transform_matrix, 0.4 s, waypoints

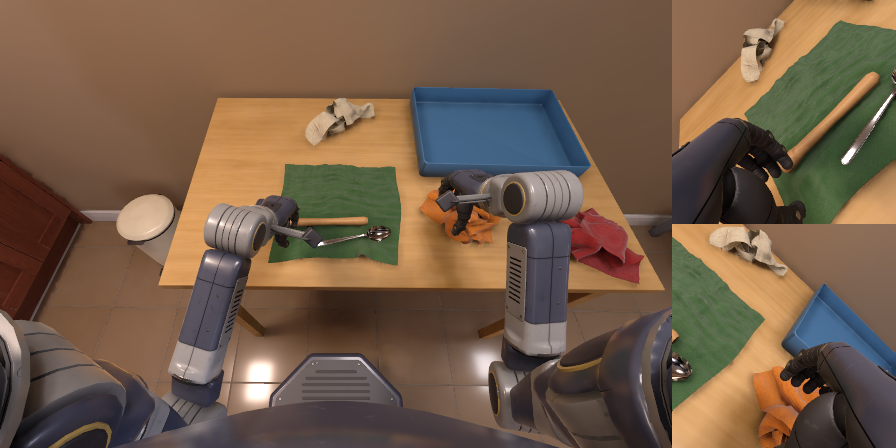R 432 -238 1001, 0 0 -100, 100 7 0, 75, tips 15 1 125, 21 90 126, 4 92 126, -12 90 122, -27 90 109. L 410 104 945, 0 0 -100, -98 18 0, 33, tips 15 -24 124, 21 -72 125, 4 -72 125, -13 -73 122, -28 -75 109. Base. Head 0 60. Camera 99 -1 1522, 50 0 -87, 0 -100 0
right matrix: -0.074 0.997 -0.002 0.432 0.997 0.074 -0.001 -0.238 -0.001 -0.002 -1.000 1.001; gripper: 0.075; thumb: 0.015 0.001 0.125; index: 0.021 0.090 0.126; middle: 0.004 0.092 0.126; ring: -0.012 0.090 0.122; little: -0.027 0.090 0.109
left matrix: -0.182 -0.983 -0.004 0.410 -0.983 0.182 0.001 0.104 0.000 0.004 -1.000 0.945; gripper: 0.033; thumb: 0.015 -0.024 0.124; index: 0.021 -0.072 0.125; middle: 0.004 -0.072 0.125; ring: -0.013 -0.073 0.122; little: -0.028 -0.075 0.109
base: 0.000 0.000 0.000
head: 0.000 1.045

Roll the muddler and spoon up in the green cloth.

right matrix: -0.112 0.994 -0.003 0.413 0.994 0.112 0.000 -0.203 0.000 -0.003 -1.000 0.981; gripper: 0.062; thumb: 0.015 0.008 0.125; index: 0.021 0.083 0.126; middle: 0.004 0.084 0.126; ring: -0.012 0.083 0.122; little: -0.027 0.086 0.109
left matrix: -0.181 -0.983 -0.004 0.405 -0.983 0.181 0.001 0.106 0.000 0.004 -1.000 0.936; gripper: 0.034; thumb: 0.015 -0.022 0.124; index: 0.021 -0.071 0.125; middle: 0.005 -0.072 0.125; ring: -0.013 -0.072 0.122; little: -0.028 -0.074 0.109
